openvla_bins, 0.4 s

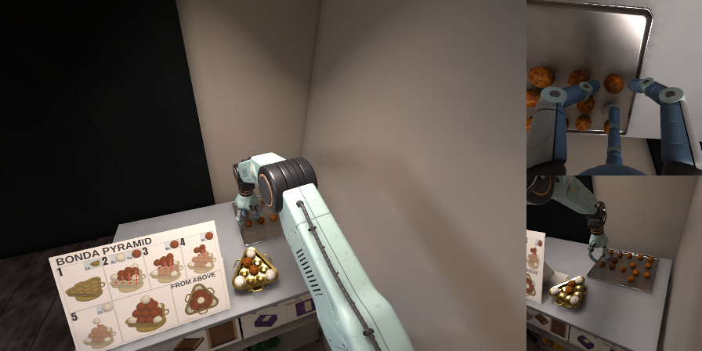R -69 188 896, 0 81 59, -99 -7 10, 46, tips 0 -31 146, 27 16 147, -27 16 146. Base. Camera 739, 0 -81 -59

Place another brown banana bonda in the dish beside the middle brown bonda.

129 145 139 128 128 128 61 128 132 128 124 126 128 131 126 128 128 128 128
